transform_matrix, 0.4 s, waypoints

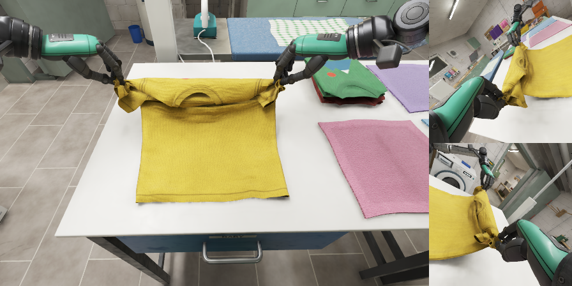R 559 -165 1008, 15 31 -94, 44 83 34, 0, tips 20 51 119, 22 62 127, 4 52 123, -13 51 122, -27 53 109. L 559 236 1009, 16 -30 -94, -44 83 -34, 0, tips 18 -52 119, 20 -62 127, 3 -53 124, -13 -52 122, -27 -53 110. Base. Head 0 42. Camera 141 0 1282, 65 0 -76, 0 -100 0
right matrix: -0.887 0.438 0.147 0.559 0.462 0.832 0.306 -0.165 0.011 0.339 -0.941 1.008; gripper: 0.000; thumb: 0.020 0.051 0.119; index: 0.022 0.062 0.127; middle: 0.004 0.052 0.123; ring: -0.013 0.051 0.122; little: -0.027 0.053 0.109
left matrix: -0.884 -0.439 0.160 0.559 -0.468 0.830 -0.303 0.236 0.000 -0.343 -0.939 1.009; gripper: 0.000; thumb: 0.018 -0.052 0.119; index: 0.020 -0.062 0.127; middle: 0.003 -0.053 0.124; ring: -0.013 -0.052 0.122; little: -0.027 -0.053 0.110
base: 0.000 0.000 0.000
head: -0.002 0.734

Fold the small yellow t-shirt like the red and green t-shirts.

right matrix: -0.885 0.445 0.136 0.607 0.465 0.845 0.262 -0.166 0.002 0.296 -0.955 0.974; thumb: 0.020 0.074 0.105; index: 0.020 0.036 0.116; middle: 0.005 0.046 0.120; ring: -0.013 0.050 0.122
left matrix: -0.884 -0.445 0.144 0.607 -0.468 0.844 -0.263 0.237 -0.004 -0.300 -0.954 0.975; thumb: 0.020 -0.074 0.105; index: 0.020 -0.036 0.115; middle: 0.005 -0.047 0.121
